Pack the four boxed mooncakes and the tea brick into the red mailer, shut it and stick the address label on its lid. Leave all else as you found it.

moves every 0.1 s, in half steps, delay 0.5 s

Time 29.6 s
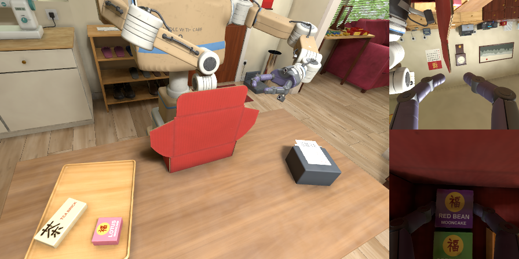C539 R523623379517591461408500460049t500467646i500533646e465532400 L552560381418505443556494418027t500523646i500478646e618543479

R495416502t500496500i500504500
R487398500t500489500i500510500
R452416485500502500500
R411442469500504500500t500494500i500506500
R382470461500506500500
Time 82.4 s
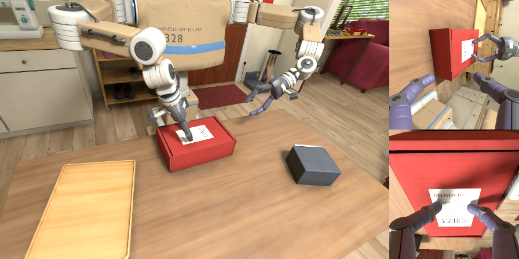C539 R501606380536593513464501593038t500473646i500528646e426532388 L559592406423554467450416478060t500539646i500462646e621531484

R482476496
R482452496t500499500
R473428493t500501499e485446505
R465418490e478438507
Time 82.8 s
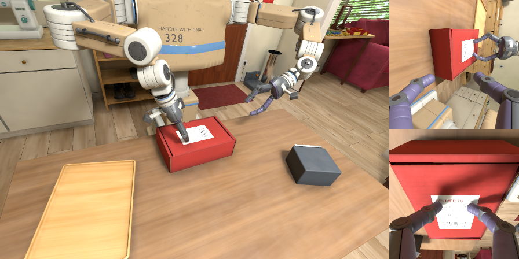C539 R498606378536593513464501593038t500473646i500528646e423532388 L559592406423554467450416478060t500539646i500462646e621531484

R463420489e479436512
R469434491t500501500e485446512
R477452494e492462510
R486470497e500476506
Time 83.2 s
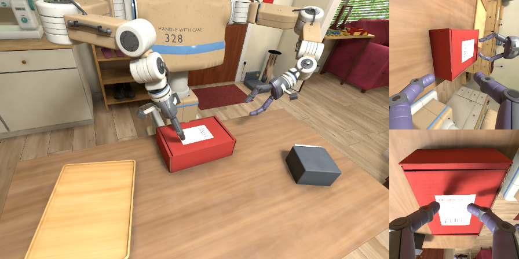C539 R495601377535593513465500594042t500470647i500528646e421529388 L559592405423554467450416478060t500539646i500462646e621531484

hold
hold
hold
hold
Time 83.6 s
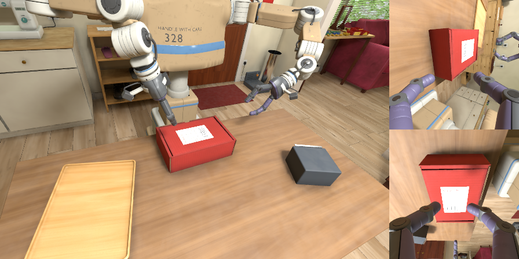C539 R488584374535593513465500594040t500471646i500528646e415516391 L559592406423554467450416478060t500539646i500462646e621530484

hold
R497498501 L498498499
hold
hold
hold
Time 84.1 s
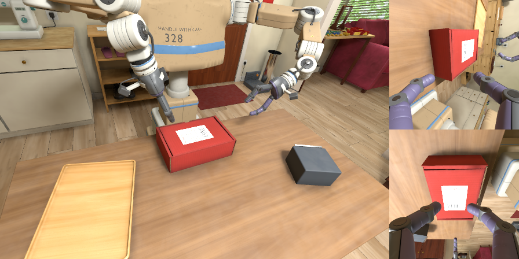C539 R486582373535593513465500594040t500472646i500528646e414513392 L559592406423554467450416478060t500539646i500462646e621530484

hold
hold
hold
hold
hold
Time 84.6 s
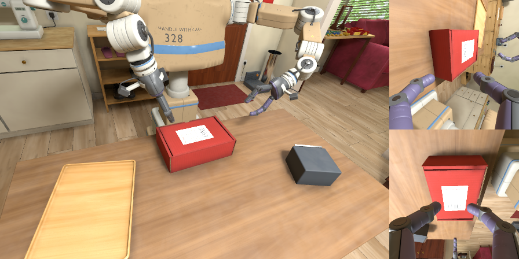C539 R486582373535593513465500594040t500472646i500528646e414513392 L559592405423554467450416478060t500539646i500462646e621531484

hold
hold
hold
hold
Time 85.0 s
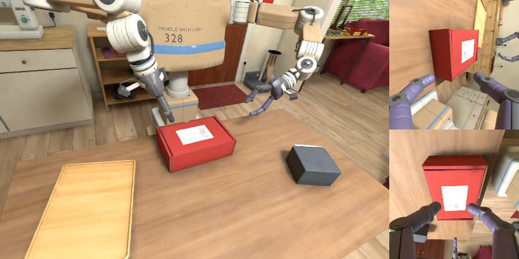C539 R486582373535593513465500594040t500472646i500528646e414513392 L559592405423554467450416478060t500539646i500462646e621531484

hold
hold
hold
hold
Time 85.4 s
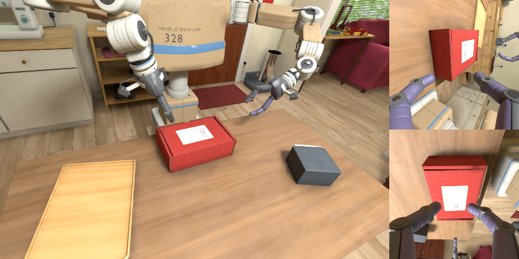C539 R486582373535593513465500594040t500472646i500528646e414513392 L559592405423554467450416478060t500539646i500462646e621531484

done
